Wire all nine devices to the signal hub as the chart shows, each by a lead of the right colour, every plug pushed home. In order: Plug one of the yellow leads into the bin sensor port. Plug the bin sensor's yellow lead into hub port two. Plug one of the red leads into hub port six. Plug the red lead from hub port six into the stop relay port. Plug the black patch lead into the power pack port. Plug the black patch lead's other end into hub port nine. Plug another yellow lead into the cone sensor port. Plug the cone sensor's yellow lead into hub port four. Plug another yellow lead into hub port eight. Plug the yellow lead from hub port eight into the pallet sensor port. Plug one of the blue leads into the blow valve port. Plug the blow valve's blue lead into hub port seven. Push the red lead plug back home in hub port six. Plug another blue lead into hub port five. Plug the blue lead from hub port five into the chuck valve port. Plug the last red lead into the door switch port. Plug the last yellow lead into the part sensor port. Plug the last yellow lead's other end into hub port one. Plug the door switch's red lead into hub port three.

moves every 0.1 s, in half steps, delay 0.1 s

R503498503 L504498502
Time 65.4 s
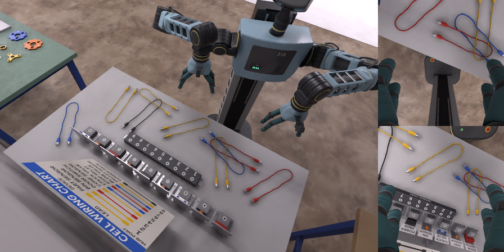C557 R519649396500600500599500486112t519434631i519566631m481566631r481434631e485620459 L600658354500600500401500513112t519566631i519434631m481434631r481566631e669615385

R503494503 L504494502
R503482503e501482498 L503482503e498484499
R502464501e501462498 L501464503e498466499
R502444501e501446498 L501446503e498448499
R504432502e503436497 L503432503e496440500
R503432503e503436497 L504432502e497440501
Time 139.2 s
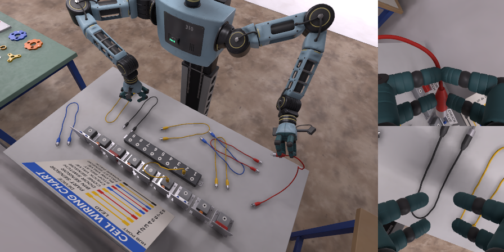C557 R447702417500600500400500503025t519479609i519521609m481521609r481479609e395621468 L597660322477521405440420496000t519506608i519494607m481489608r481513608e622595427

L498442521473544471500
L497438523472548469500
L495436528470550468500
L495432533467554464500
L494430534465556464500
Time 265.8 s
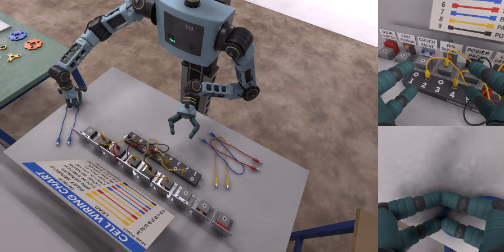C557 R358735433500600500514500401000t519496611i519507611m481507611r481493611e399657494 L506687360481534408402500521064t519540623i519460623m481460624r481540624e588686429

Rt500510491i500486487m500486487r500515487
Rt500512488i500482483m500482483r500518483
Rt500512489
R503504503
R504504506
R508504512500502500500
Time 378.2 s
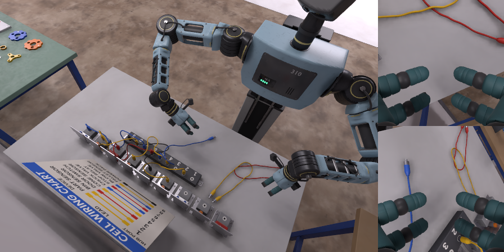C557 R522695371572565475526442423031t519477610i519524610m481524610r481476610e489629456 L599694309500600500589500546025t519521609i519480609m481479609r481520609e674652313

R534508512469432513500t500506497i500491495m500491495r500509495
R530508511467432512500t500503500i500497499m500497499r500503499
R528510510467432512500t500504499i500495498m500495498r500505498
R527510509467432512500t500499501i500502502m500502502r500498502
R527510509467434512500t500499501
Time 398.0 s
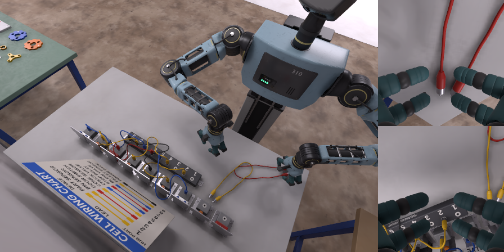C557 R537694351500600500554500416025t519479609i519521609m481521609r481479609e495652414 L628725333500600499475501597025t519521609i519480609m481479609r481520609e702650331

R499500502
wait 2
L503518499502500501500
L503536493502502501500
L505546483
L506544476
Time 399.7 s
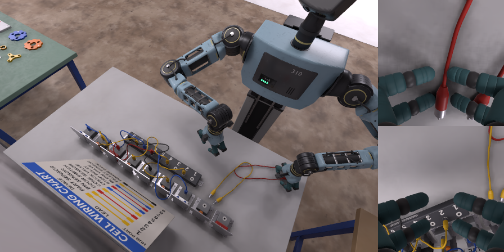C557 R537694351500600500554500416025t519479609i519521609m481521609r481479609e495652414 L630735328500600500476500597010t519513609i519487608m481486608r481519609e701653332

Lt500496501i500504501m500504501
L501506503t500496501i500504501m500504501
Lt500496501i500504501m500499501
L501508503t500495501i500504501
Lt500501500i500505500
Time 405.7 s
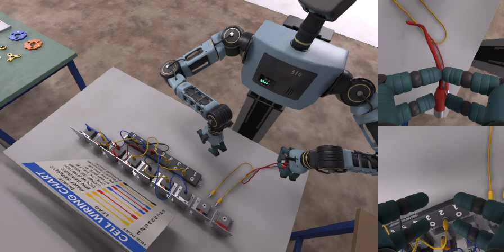C557 R537694351500600500554500416025t519479609i519521609m481521609r481479609e495653414 L605683329478593531515472595000t519507607i519493607m481487607r481511607e691650320

L480370516523530558500
L487368521520528561500m500514490
L493368523517526562500r500485489
L500364526513524562500
L504364528511522561500
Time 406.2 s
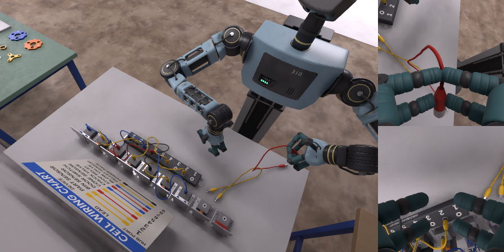C557 R537694351500600500554500416025t519479609i519521609m481521609r481479609e495653414 L601657332453573549545471585000t519506607i519494606m481487607r481511608e695645321

L506366531506520557500i500513490
L508370532503518554500m500515489r500485488
L509382530502516546500
L509396525501514539500
L509412521500510530500
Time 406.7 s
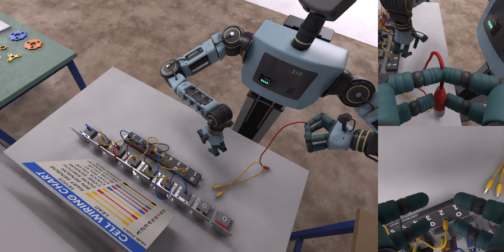C557 R537694351500600500554500416025t519479609i519521609m481521609r481479609e495653414 L602631338437552558562489577000t519506607i519495606m481487607r481511608e699642324

L506424518501508524500
L505436515499506517500
L502446512499504513500
L501458509
L500470506500502504500
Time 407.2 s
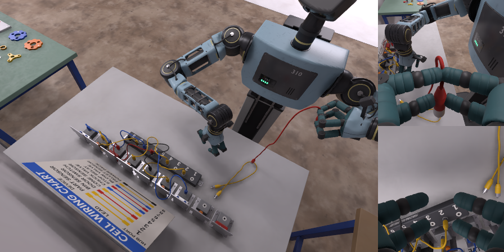C557 R537694351500600500554500416025t519479609i519521609m481521609r481479609e495653414 L603617340434544560567499574000t519506607i519495606m481487607r481511608e696642321

L500482506
L500490504
L500496504501500503500t500491493
hold
hold
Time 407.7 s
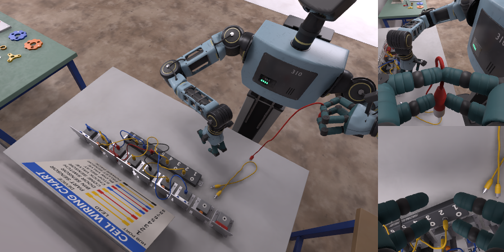C557 R537694351500600500554500416025t519480609i519521609m481521609r481479609e495653414 L603614341433542561567499574000t519506607i519495606m481487607r481511608e694642320

hold
hold
hold
hold
hold
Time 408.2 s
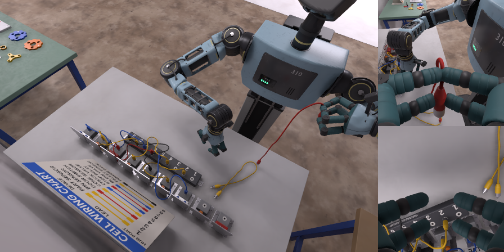C557 R537694351500600500554500416025t519479609i519521609m481521609r481479609e495653414 L603614341433542561567500574000t519506607i519495606m481487607r481511608e695642320

hold
hold
hold
hold
hold
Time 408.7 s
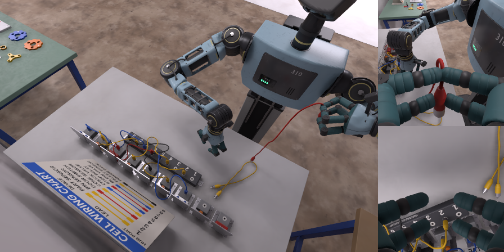C557 R537694351500600500554500416025t519479609i519521609m481521609r481479609e495653414 L603614341433542561567500574000t519506607i519495606m481487607r481511608e695642320

hold
hold
hold
hold
hold
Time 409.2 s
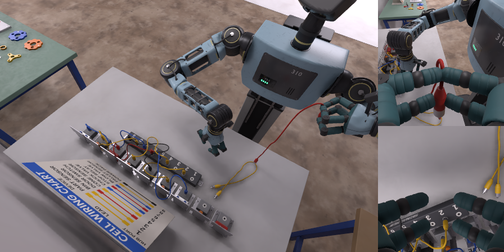C557 R537694351500600500554500416025t519479609i519521609m481521609r481479609e495653414 L603614341433542561567500574000t519506607i519495606m481487607r481511608e695642320

hold
hold
hold
hold
hold
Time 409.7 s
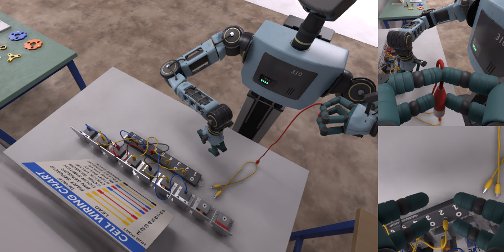C557 R537694351500600500554500416025t519479609i519521609m481521609r481479609e495653414 L603614341433542561567500574000t519506607i519495606m481487607r481511608e695642320

hold
hold
hold
hold
L504496500
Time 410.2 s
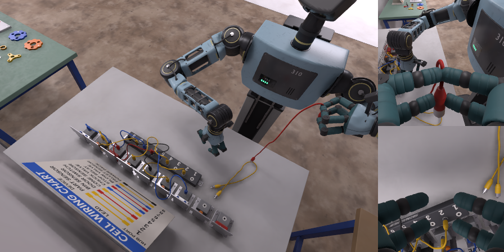C557 R537694351500600500554500416025t519479609i519521609m481521609r481479609e495653414 L603614341433542561567500574000t519506607i519495606m481487607r481511608e695642320

L509494495
L517492490
L525490482
L535488474498496495500
L542488468495490487500
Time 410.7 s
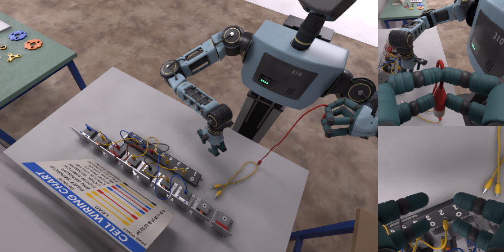C557 R537694351500600500554500416025t519479609i519521609m481521609r481479609e495653414 L605613338433542561567500574000t519506607i519495606m481487607r481511608e695642321

L549490460492478477500
L554492455490468467500
L554496453489460459500
L553498453489454454500
L550502454489450450500e553400550
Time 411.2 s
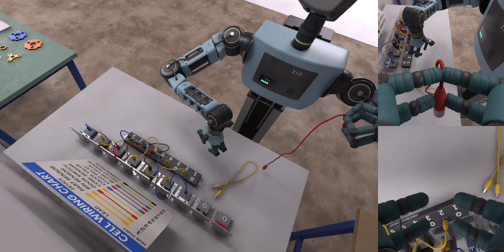C557 R537694351500600500554500416025t519479609i519521609m481521609r481479609e495653414 L615612329433558546552492585000t519506607i519495606m481487607r481511608e702634324

L550504454491448450500e553384564
L550506454493446449500e545384569
L553506453494446452500e531396565
L556508450495448455500e519416553
L556512445495454461500e511438541
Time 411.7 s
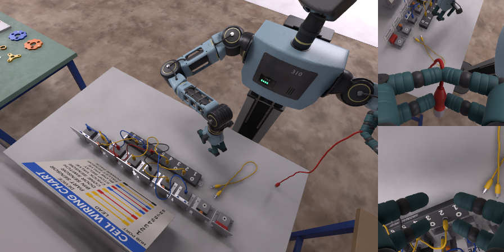C557 R537694351500600500554500416025t519479609i519521609m481521609r481479609e495653414 L625613318444580520514485598000t519506607i519495606m481487607r481511608e711614335

L547524440497462471500
L532536440499472482500
L501550451500482496500
L474560465500490506500
L451568477499496517500e503530493
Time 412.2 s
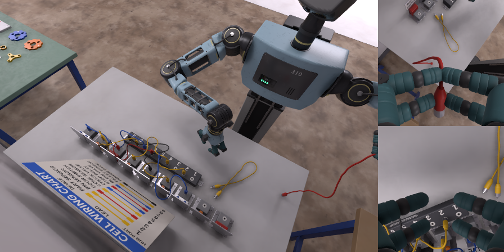C557 R537694351500600500554500416025t519479609i519521609m481521609r481479609e495653414 L632620306454588509490485598000t519506607i519495607m481487607r481511608e713608339

L442572484500500526500
L436578486499502534500
L433582485498504540500
L428592480496502546500
L421600475492502549500
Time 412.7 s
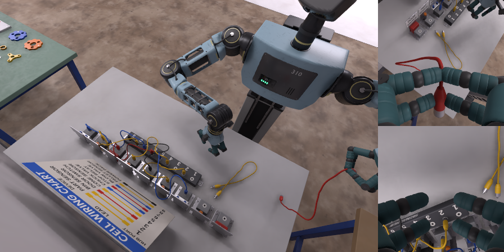C557 R537694351500600500554500416025t519479609i519521609m481521609r481479609e495653414 L620635302438578509494483598000t519506607i519495607m481487607r481511608e714611340

L414608472485504550500
L408610472477506549500
L405610473465508546500
L403608472456506542500
L401606471453500539500
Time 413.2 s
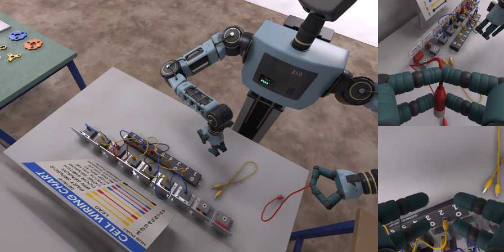C557 R537694351500600500554500416025t519479609i519521609m481521609r481479609e495653414 L602656295416555505503495600000t519506607i519495607m481487607r481511608e712617336

L400606471456492538500
L405600468466478535500
L411594469479464535500
L423580472490452533500
L435566475497444533500e443572471
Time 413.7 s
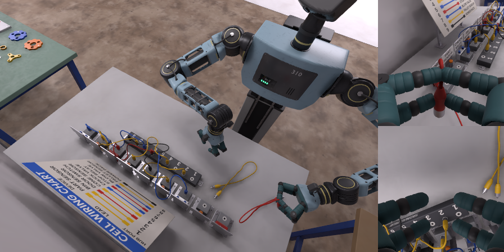C557 R537694351500600500554500416025t519479609i519521609m481521609r481479609e495653414 L583675287406532485490518598000t519506607i519495607m481487607r481511608e703636326

L447556477500440530500t500492494e440568477
L454554481503436529500e433580485
L456556481501434529500e422594493
L455560483501434529500
L451568483501434529500
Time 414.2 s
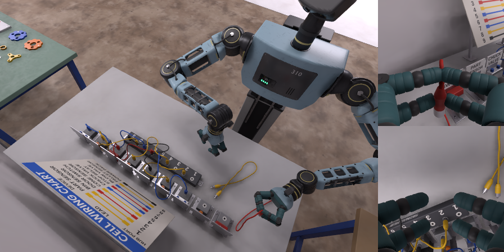C557 R537694351500600500554500416025t519479609i519521609m481521609r481479609e495653414 L572687281416512448449510585000t519506607i519495607m481487607r481511608e692652322

L445576486499438528500
L431584495498452521500
L419584507498468514500
L419568516
L428546522
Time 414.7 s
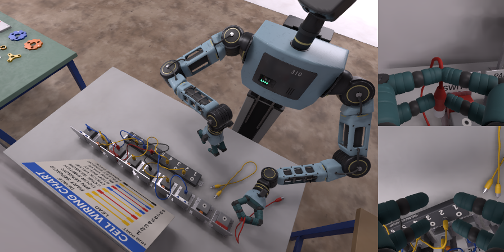C557 R537694351500600500554500416025t519479609i519521609m481521609r481479609e495653414 L560702277437500423423501563000t519506607i519495607m481487607r481511608e669673327

L446526521
L460514518
L473508512
L482506507
hold
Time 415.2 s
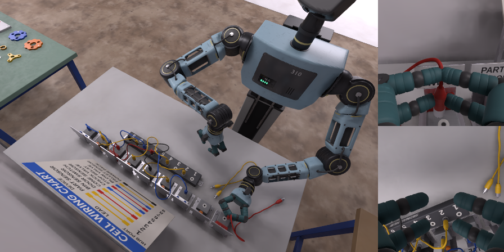C557 R536694351500600500554500416025t519479609i519521609m481521609r481479609e495653414 L551707280438500421421500562000t519506607i519495607m481487607r481511608e656678331

hold
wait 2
L501498503
hold
L501502503502500501500e495496496
L502506501503500503500
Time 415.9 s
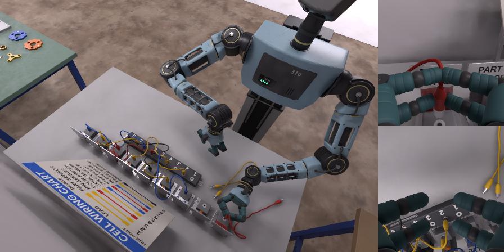C557 R536694351500600500554500416025t519479609i519521609m481521609r481479609e495653414 L550708280438500421421500562000t519506607i519495607m481487607r481511608e655679332

L503510499504500506500
L503512499505500509500
L503512499506500507500
L502512501506500507500
L502512501
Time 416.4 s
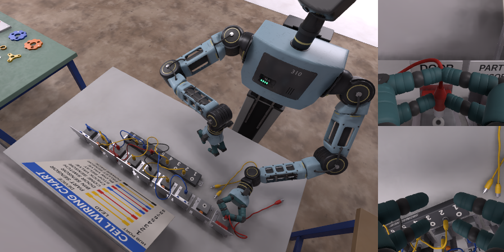C557 R536694351500600500554500416025t519479609i519521609m481521609r481479609e495653414 L550710280438500422422496562000t519506607i519495607m481487607r481511608e654679332

L502512501
L502512501
L502512501
L504512502
L503514503
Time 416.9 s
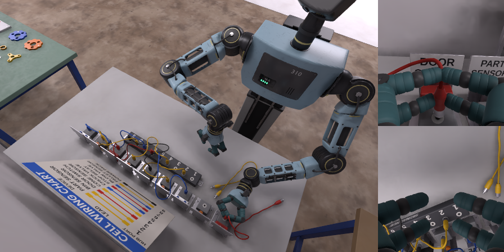C557 R536694351500600500554500416025t519479609i519521609m481521609r481479609e495653414 L550713280438500421422493562000t519506607i519495607m481487607r481511608e653679333

L503516503
L502518505
L501520503
L501522503
hold
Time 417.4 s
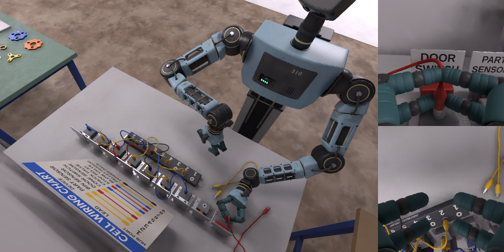C557 R537694352500600500554500416025t519480609i519521609m481521609r481479609e495653414 L550714280438500421422493562000t519506607i519495607m481487607r481511608e652680333

hold
L503508503
L503504503
hold
L503504503
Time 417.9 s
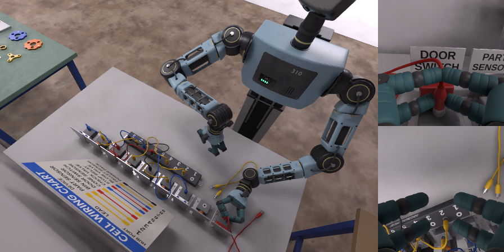C557 R537694352500600500554500416025t519479609i519521609m481521609r481479609e495653414 L550715280438500421422493562000t519506607i519495607m481487607r481511608e651680333

hold
hold
R493500506 L501502503
R484500513500502500500 L501498503t500497497i500506494m500511493r500490492
R467500523499516502500 Lt500507501i500494500m500501499r500501498
R451498529499530502500 Lt500512502i500485502m500494501r500509501
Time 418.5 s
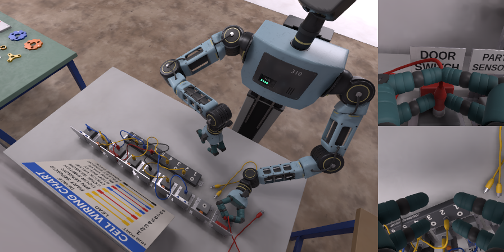C557 R535694352500600500554500416025t519479609i519521609m481521609r481479609e495652415 L550715280438500421422493562000t519506607i519495607m481486608r481511608e652680333

R440498533499546502500 Lt500512502i500484502m500492501r500510501
R440498535500552500500 L500498504t500512502i500486502m500492501r500510501
R447500532500544500500 L502498505t500506501i500494501m500496501r500504501
R457500525500530500500 L506498507t500502500i500499500r500501500
R473500517 L512498512i500501500
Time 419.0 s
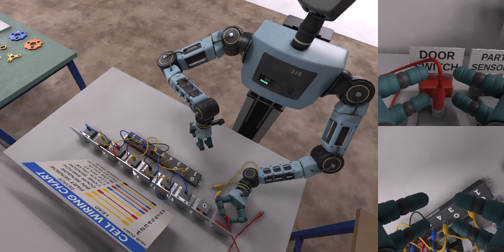C557 R525694358500600500529500404025t519479609i519521609m481521609r481479609e491650426 L550715281438500422422493562026t519521609i519478609m481479609r481522609e652680333

L521496522m500501500
L538492544503502499500e546500500
L553484564506504496500e570496499
L556472569516510487500e588484492
L550460562526518480500e593468481
